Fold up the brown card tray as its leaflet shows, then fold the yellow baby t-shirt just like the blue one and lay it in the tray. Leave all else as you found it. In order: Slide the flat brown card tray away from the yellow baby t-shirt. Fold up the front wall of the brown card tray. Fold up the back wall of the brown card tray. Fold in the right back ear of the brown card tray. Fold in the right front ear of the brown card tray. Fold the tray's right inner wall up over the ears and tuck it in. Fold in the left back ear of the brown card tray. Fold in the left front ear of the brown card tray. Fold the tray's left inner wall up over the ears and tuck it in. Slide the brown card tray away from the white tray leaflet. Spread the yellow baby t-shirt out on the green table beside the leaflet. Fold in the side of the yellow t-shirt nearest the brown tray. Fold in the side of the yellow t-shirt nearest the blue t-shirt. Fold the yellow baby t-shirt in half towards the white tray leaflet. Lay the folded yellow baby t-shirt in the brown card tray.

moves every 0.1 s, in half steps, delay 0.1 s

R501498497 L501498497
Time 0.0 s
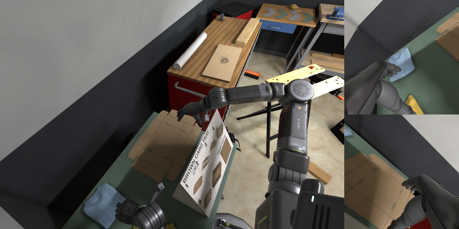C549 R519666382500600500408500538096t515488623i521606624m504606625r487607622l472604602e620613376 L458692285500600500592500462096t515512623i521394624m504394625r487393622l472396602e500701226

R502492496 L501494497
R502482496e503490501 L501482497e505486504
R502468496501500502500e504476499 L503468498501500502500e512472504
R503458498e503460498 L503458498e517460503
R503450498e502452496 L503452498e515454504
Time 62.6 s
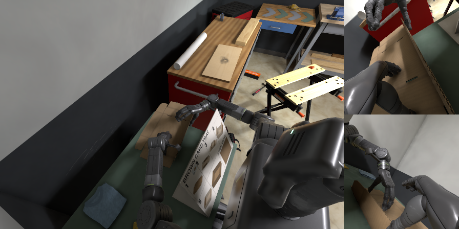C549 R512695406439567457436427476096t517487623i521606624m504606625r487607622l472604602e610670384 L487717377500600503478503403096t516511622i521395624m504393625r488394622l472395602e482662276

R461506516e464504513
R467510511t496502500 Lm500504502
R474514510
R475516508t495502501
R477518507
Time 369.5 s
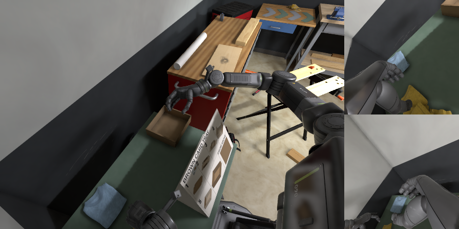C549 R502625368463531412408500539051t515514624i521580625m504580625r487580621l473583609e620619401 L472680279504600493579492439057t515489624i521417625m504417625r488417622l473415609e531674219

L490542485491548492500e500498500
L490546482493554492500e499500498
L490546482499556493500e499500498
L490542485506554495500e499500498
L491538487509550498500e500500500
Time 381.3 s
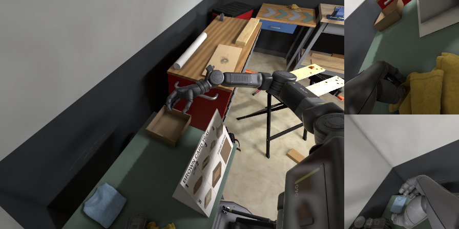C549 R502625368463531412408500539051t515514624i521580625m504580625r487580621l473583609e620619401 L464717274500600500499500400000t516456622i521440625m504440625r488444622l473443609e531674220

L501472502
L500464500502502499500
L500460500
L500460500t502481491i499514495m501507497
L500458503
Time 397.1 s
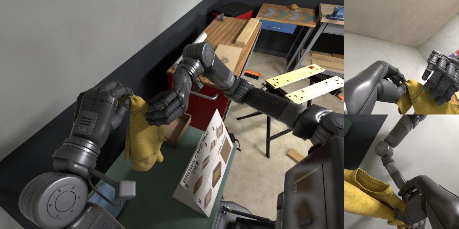C549 R485578321410526464537500407032t515524624i521570625m504570625r487571621l473573609e568615383 L472565321519550584490586451000t517453621i522439626m504442625r488446622l473444609e493624240

Rm500501500r500497500l500497500
Rt500507499i500497500m500499500
Rt500501500i500498500m500498500l500498500
Rt500504500m500499500
Rt501513497i500493498m500496499
Rt500500501i500499500m499500500
Rt501509498i500495499m500497499r500496500l500495500
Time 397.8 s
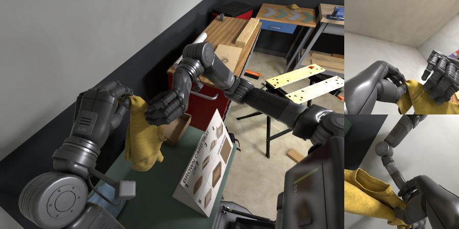C549 R485578321410526464537500407019t516533623i521565624m504568624r487568621l473570609e568615383 L472565321519550584490586451000t517453621i522439626m504442625r488446622l473444609e493624240

Rt499493502i500502501m500499501r500499500l500499500
Rt500499501m500501501r500496500l500496500
Rt500506499i500498500m500499500
Rt500499500i500501500m499500500r500499500l500498500
Rt500508498i500496499m500496499r500498500l500497500
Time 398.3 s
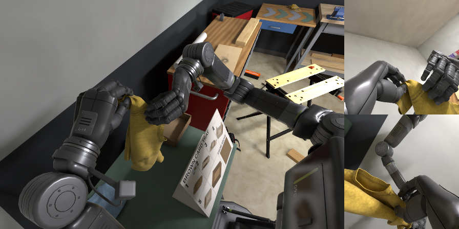C549 R485578321410526464537500407017t516534623i521565625m504567625r487564621l473566609e568615383 L472565321519550584490586451000t517453621i522439626m504442625r488446622l473444609e493624240

Rt499497502i500500501m500498501r500499500l500499500
Rt500498501i500498501m500496500
Rt500497501i500502501m500500501r500498500l500499500
Rt501511497i500494499m500496499r500496500l500496500
Rt502522492i500489496m500494498
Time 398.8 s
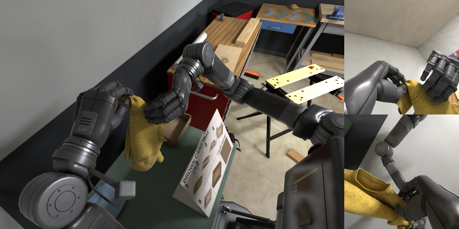C549 R485578321410526464537500407016t515533624i521564625m504564625r487562621l473564609e568615383 L472565321519550584490586451000t517453621i522439626m504442625r488446622l473444609e493624240

Rt500500501i500498500m500497500r500499500l500499500
Rt500497501i500501500r500498500l500497500
Rt500505498i500496499m500499499r500498500
Rt502517493i499490497m500495498r500497500l500497500
Rt501513495i500492498m500496498
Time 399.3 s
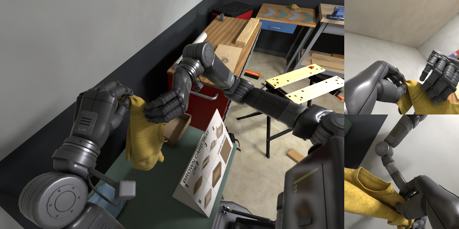C549 R485578321410526464537500407001t516543622i521558624m504559624r487558622l473559610e568615383 L472565321519550584490586451000t517453621i522439626m504442625r488446622l473444609e493624240

Rt502516493i499490497m501496499
Rt502518492i500488496m501495499r500499500l500499500
Rt502518491r500499500
Rt502519491i499487495m500495498r500498500l500498500
Rm500494498
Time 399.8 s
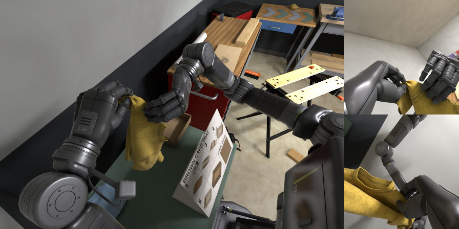C549 R485578321410526464537500407000t516544622i521558625m504557624r487555622l473557610e568615383 L472565321519550584490586451000t517453621i522439626m504442625r488446622l473444609e493624240

Rt502519491i499486495
Rr500499500l500499500
Rt503520491
Ri499485494r500499500l500499500
hold
Rt502520490m500494497r500499500l500499500
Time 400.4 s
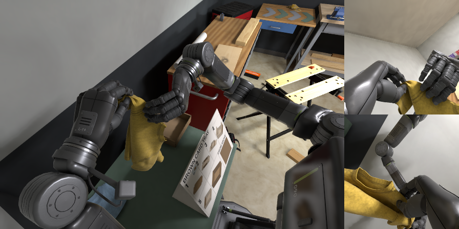C549 R485578321410526464537500407000t516545622i522559625m504557625r487553622l473555610e568615383 L472565321519550584490586451000t517453621i522439626m504442625r488446622l473444609e493624240

hold
hold
hold
hold
hold
hold
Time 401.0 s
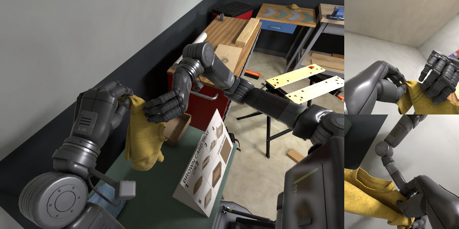C549 R485578321410526464537500407000t516545622i522559625m504556624r487553622l473555610e568615383 L472565321519550584490586451000t517453621i522439626m504442625r488446622l473444609e493624240

Lt500487494i498514495m501506497r500499500
Lt499501500i499507498m500502499r500496500l499497500
Lt498511503i499502500m500499500r500494500l500494500
Lt498513503i500501500m500498500r500494500
Lt498512502
Lt499507501i500499500
Lt500504500i500497500m500497500r500497500l500497500
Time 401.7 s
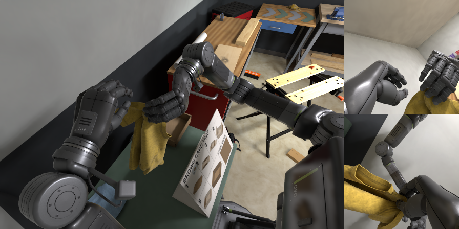C549 R485578321410526464537500407000t517545622i522559625m504554623r487553622l473555610e568615383 L472565321519550584490586451011t515467624i521440626m504440625r488440622l473438609e493624240

hold
hold
Lt500502500i500498500m500498500r500498500l500498500
Lt500503500i500497500m500497500r500497500l500497500
hold
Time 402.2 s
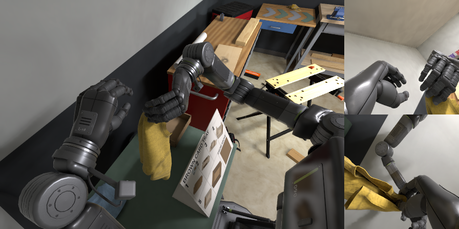C549 R485578321410526464537500407000t517545622i522559625m504554623r487553622l473555610e568615383 L472565321519550584490586451018t515470624i521437625m504437625r488436622l473434609e493624240

hold
Lt500502500i500498500m500498500r500498500l499498500
Lt500503500i500497500m500497500r500497500l499497500
hold
hold
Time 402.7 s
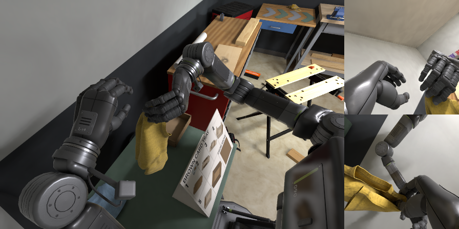C549 R485578321410526464537500407000t517545622i522559625m504554623r487553622l473555610e568615383 L472565321519550584490586451026t515473624i521433625m504433625r488432622l472430609e493624240

Lt500502500i500498500m500498500r500498500l500498500
Lt500503500i500497500m500497500r500497500l500497500
hold
hold
R502498499 Lt501502500i500498500m500498500r500498500l500498500
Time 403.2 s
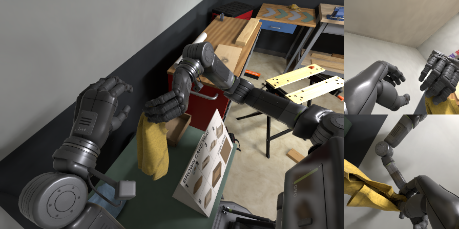C549 R485578321410526464537500407000t517545622i522559625m504554623r487553622l473555610e568615383 L472565321519550584490586451032t514477624i521429626m504429625r488429622l472427609e493624240

R506498510 L501498497t501502500
R513498523 L500498494m500498500l500498500
R517498532e518500514 L502496493t500503500i500498500m500497500r500498500l500497500
R517496532e518498514 L502496493m500498500l500498500
R513494527498506490500e516490513 L502498493t500504500i500497500m500497500r500497500l500497500
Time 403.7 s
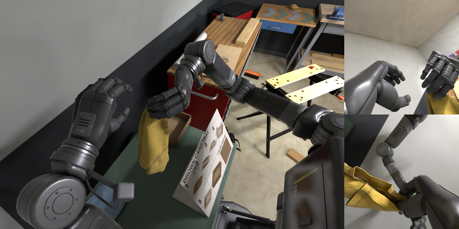C549 R487578326410526464537500407000t517545622i522559625m504554623r487553622l473555610e571615386 L472565320519550584490586451038t515479624i521427626m504426625r488426622l472424609e493624240

R507494519494514479500e511480511 L500498494t500502500
R504492516492518475500 L500498494t500503500i500496500m500497500r500496500l500497500
R505490513492518475500 L501498491
R504490516494520472500 Lt500502500
R504490516494518472500
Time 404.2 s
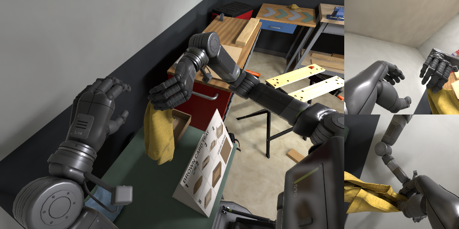C549 R488577332413541474524488404000t517545622i522559625m504554623r487553622l473555610e574609389 L471565318519550584490586451046t515483624i521422626m504423625r488422622l472420609e493624239

R504492511495512482500 L502498499
hold
hold
hold
hold
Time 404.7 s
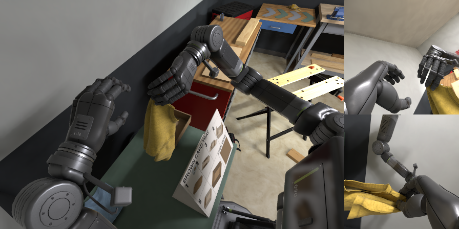C549 R489576334416550479515484403000t517545622i522559625m504554623r487553622l473555610e574606390 L471565318519550584490586451046t515484624i521422626m504423625r488422622l472420609e493624239

hold
hold
hold
hold
hold
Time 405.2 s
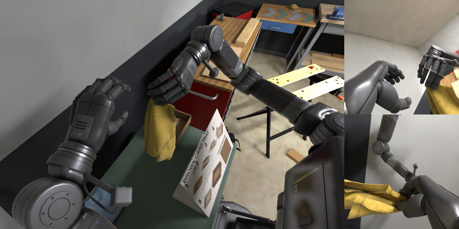C549 R489576334416549479515484403000t517545622i522559625m504554623r487553622l473555610e574606390 L471565318519550584490586451046t515484624i521422626m504423625r488422622l472420609e493624239

hold
hold
hold
hold
hold
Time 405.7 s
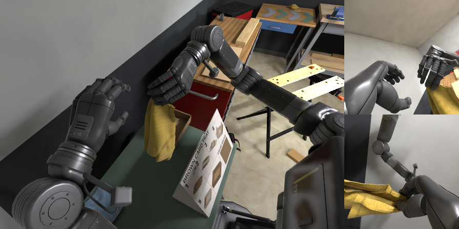C549 R489576334416549479515484403000t517545622i522559625m504554623r487553622l473555610e574606390 L471565318519550584490586451046t515484624i521422626m504423625r488422622l472420609e493624239

hold
hold
hold
hold
hold
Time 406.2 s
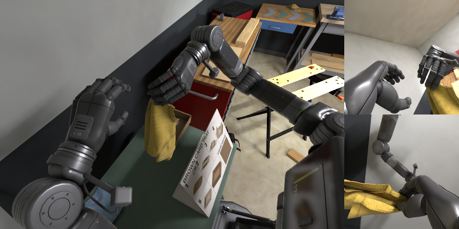C549 R489576334416549479515484403000t517545622i522559625m504554623r487553622l473555610e574606390 L471565318519550584490586451046t515484624i521422626m504423625r488422622l472420609e493624239

R501498502497508493500 L505510496503498490500t500501500m500499500r500499500l500499500
R498496507492514486500 L506524493507494480500t500502500i500498500m500498500l500498500
R497494510492516484500 L505532492508490477500r500499500e516558481
R498496511492516484500 L505532492508490477500t500502500m500498500r500498500l500498500
R500496511491516482500 L503532492508490476500
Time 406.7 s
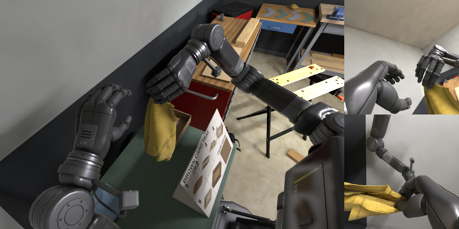C549 R488576336419556484504478403000t516545622i522559625m504554623r487553622l473555610e575604390 L472570318521544587504589455050t515485624i521421626m504421625r488421622l472418609e496635236

R498496511491518482500 L503530492508490476500
R497496510493518483500 L505534492508492477500
R497496510492516484500 L508538493508492477500
R495494508490518485500e503478501 L508538493508490476500
R490492506490518487500 L505538492508490476500
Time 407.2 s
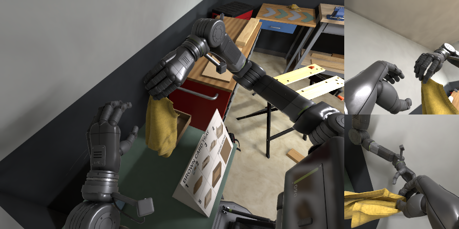C549 R487576340427568490485471406000t516545622i522559625m504554623r487553622l473555609e576599391 L473579316522532592527589463051t515486624i521420626m504420625r488419622l472417609e503649232

R490492506490518487500 L505538492508492477500
R489494504490518487500 L508538493508492477500
R487494505490520487500 L508538493508490476500
R487494505489520487500 L509538495508490476500e540540480
R490492506489518487500 L509538496508492477500e533534470
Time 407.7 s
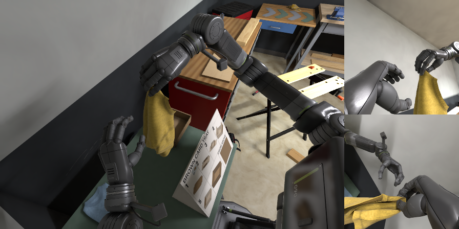C549 R484575342435576496465466413000t516545622i522558625m504554623r487553622l473555610e575595390 L474590315519521596550582473051t515486624i521420626m504420625r488419622l472417609e514662229

R489492504489518487500 L511538496508492477500e538534477
R488494502489520487500 L510540494508492476500e546536491
R490494502487520490500 L509540495508490476500e545534489
R490494502487520490500 L509536495508490477500e538528483
R489494500487520490500 L510532494508490477500e535524484
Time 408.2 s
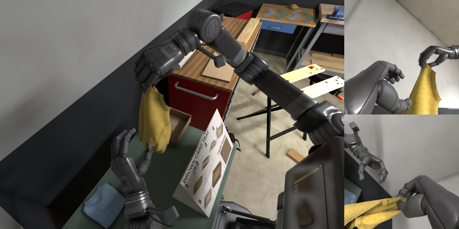C549 R480575344444583497446461425000t516545622i522558625m504554623r487553622l473555610e574591388 L476600314514509599568571483051t515486624i521420626m504420625r488419622l472417609e525670224

R489492498488520492500 L510530492508492476500e537522490
R489494498488520492500 L510530492508492476500e542522497
R489494500487520490500 L508530493508492477500e546522503
R490494502487522490500 L508530493507490478500e549522509
R489494500486522492500 L508528493506490476500e549520515
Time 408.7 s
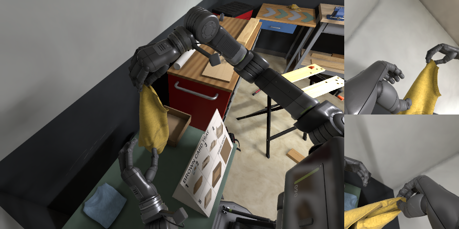C549 R477574344452587497430459442000t516545622i522558625m504554623r487553622l473555610e572587387 L478609312507500600583555494051t515486624i521420626m504420625r488419622l472417609e537677223

R489494498485522495500 L508524493508490476500e548518520
R489494498485522495500 L506522493508492477500e549516522
R489494498485520495500 L504522494508492477500e548512524
R490494495485520495500 L504522494508490476500e548510524
R488494496485522495500 L504522494508490476500e548508524
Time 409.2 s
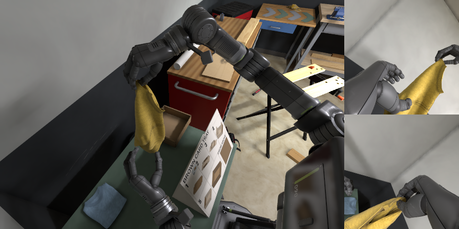C549 R474573344456590494418457463000t516545622i522558625m504554623r487553622l473555610e571585385 L478616311497492600593536505051t515486624i521420626m504420625r488419622l472417609e550681229

R489494498485522495500 L506518493508490477500e544506526
R490494497487520494500 L505514492508490477500e542504526
R495496498492512497500 L505512492508492476500e538502526
L503510490508492476500e536498527
L503512490508490476500e534498526
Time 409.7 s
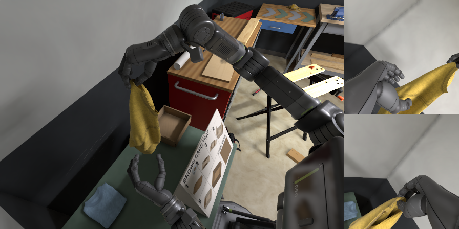C549 R471572344459591491412457481000t516545622i522558625m504554623r487553622l473555610e569583384 L479620309486487598598513515051t515486624i521420626m504420625r488419622l472417609e561682236

L503510492507490478500e530498523
L504506494
L503500497
L501500497502500499500
hold
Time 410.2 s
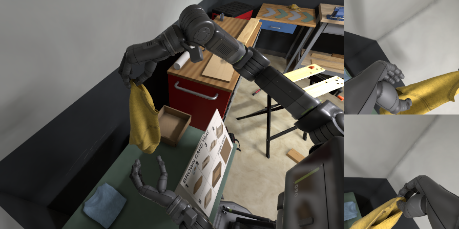C549 R471572344458590491412457480000t516545622i522558625m504554623r487553622l473555610e569583384 L479622308479485597598501521051t515486624i521420626m504420625r488419622l472417609e566681239

L501498497500500500500
hold
hold
hold
hold
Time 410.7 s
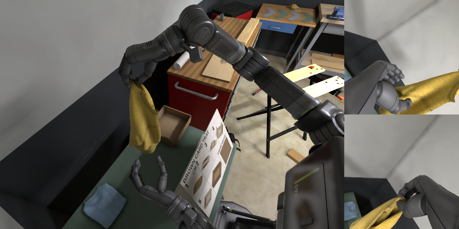C549 R471572344458590491412457480000t516545622i522558625m504554623r487553622l473555610e569583384 L479622308479485597598500521051t515486624i521420626m504420625r488419622l472417609e566681239

hold
hold
hold
hold
hold
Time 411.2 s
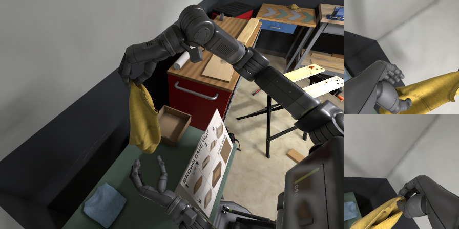C549 R471572344458590491412457480000t516545622i522558625m504554623r487553622l473555610e569583384 L479622308479485597598500521051t515486624i521420626m504420625r488419622l472417609e566681239

hold
hold
hold
hold
hold
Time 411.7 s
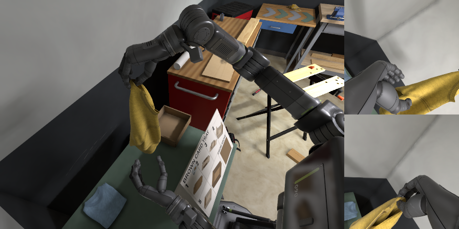C549 R471572344458590491412457480000t516545622i522558625m504554623r487553622l473555610e569583384 L479622308479485597598500521051t515486624i521420626m504420625r488419622l472417609e566681239

hold
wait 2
Le489502489
Le470506462
Le454506443
Le448502437
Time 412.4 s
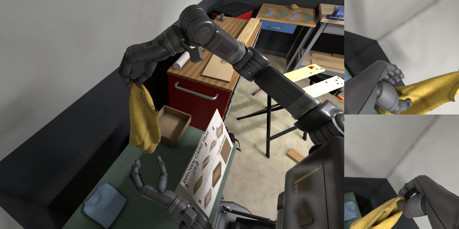C549 R471572344458590491412457480000t516545622i522558625m504554623r487553622l473555610e569583384 L479622308479485597598500521051t515486624i521420626m504420625r488419622l472417609e560682232

L501498497e446496437
Le444492438
Le443488441
Le441484441
R501496497500502500500 Le444480449
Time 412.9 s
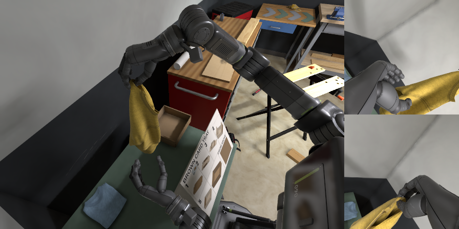C549 R471572344458590491412457480000t516545622i522558625m504554623r487553622l473555610e569583384 L479622308479485597598501521051t515486624i521420626m504420625r488419622l472417609e546680216

R500496496500510500500 L504494500500496500500
R498498494501518502500 L507492502499492498500r500501500e495498510
R499498496501522502500 L510488505497490499500e502502521
R499498496501524502500 L510488505498490501500m500501500l500501500e500500522
R496498495501524502500 L508488505498490501500e498500522
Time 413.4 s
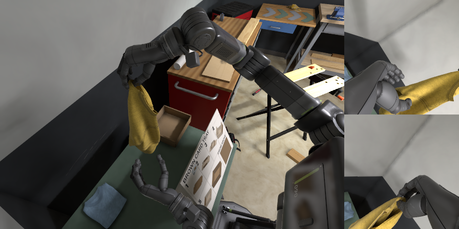C549 R470572344457590497410457492000t516545622i522558625m504554623r487553622l473555610e569581383 L480621308474486595596500527051t515486624i521420626m504420625r488420622l472417609e543679217

R495496493501524502500 L506488504499490498500t500499500i500501500m501500500e497500520
R495498493501524502500 L505490502499490498500m500501500e495498521
R496498495501524502500 L508490503497490499500m501500500r500501500e495500519
R496498495501524502500 L510488505498490501500m500501500e493498520
R496496495501522502500 L508488505498490501500l500501500e495496519
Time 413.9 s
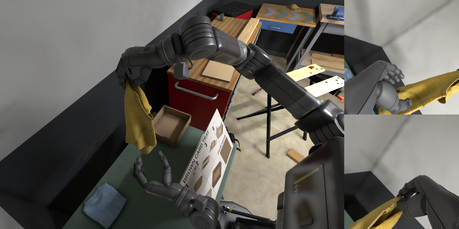C549 R468572343456589507411455512000t516545622i522558625m504554623r487553622l473555610e566577379 L481618310465488593593500536050t515486624i521421626m504421625r488420622l472418609e541679222

R496498495501524502500 L508490503499490498500t500499500e493496520
R495496493501524502500 L508488505499490498500r500501500e491496521
R495498493501524502500 L508488505498490501500t500495500i500503500m500501500e491496521
R495498493501522502500 L508488503498490501500t500499500i500501500m499500500e490494519
R496498495500522500500 L508490503497490499500m500501500e488494520
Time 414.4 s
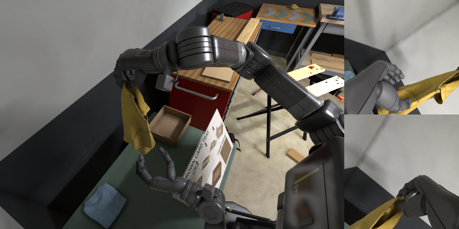C549 R467572342457589516417454531000t516545622i522558625m504554623r487553622l473555609e562574373 L482616311456489589590500544046t515483624i521422626m504422625r488421622l473419609e539677227

R496496495500524500500 L508490503499492498500e488494520
R496496495501524502500 L505492502500494500500e494496511
R496498495501522502500 Le498498505
R499498496501514502500 L502498499
hold
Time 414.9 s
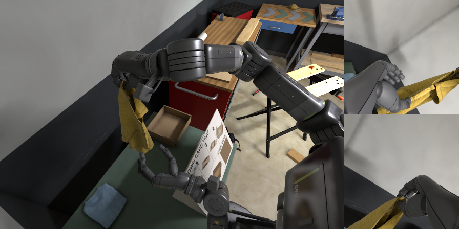C549 R465572342460588525425453547000t516546622i522558625m504554623r487553622l473555610e558571367 L483614312451490587587500549047t515484624i521422626m504422625r488422622l473419609e538677230

hold
hold
hold
hold
L500500500
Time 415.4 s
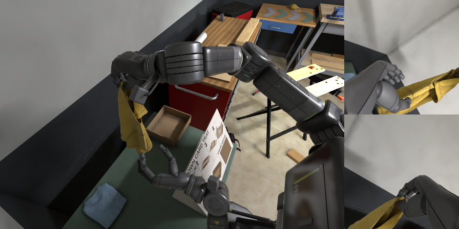C549 R465572342460588525426453548000t516546622i522558625m504554623r487553622l473555610e558571367 L483615312451490587587500549047t515484624i521422626m504422625r488422622l473419609e538677230

hold
hold
hold
hold
hold
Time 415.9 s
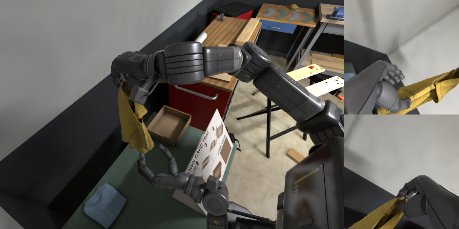C549 R465572342460588525426453548000t516546622i522558625m504554623r487553622l473555610e558571367 L482615312451490587587500549047t515484624i521422626m504422625r488422622l473419609e538677230

hold
hold
hold
hold
hold
